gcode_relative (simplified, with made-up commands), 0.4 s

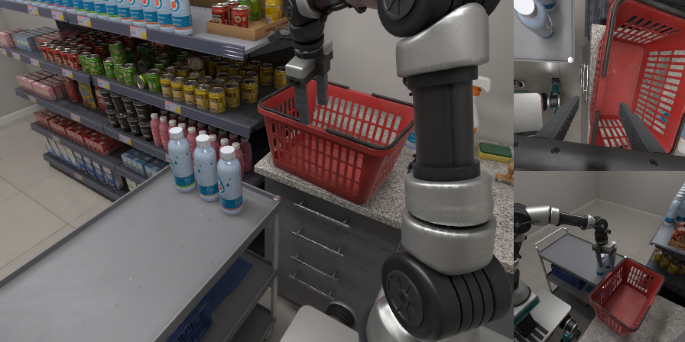R 394 -389 290, -3 -26 -96, -9 -96 26, 76. Camera 73 344 689, 45 -66 -60, -83 -56 -2

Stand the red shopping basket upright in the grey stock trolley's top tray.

G91 G1 X1.2 Y-1.4 Z-2.2 A-0.1 B-0.2 C0.1 S75.6
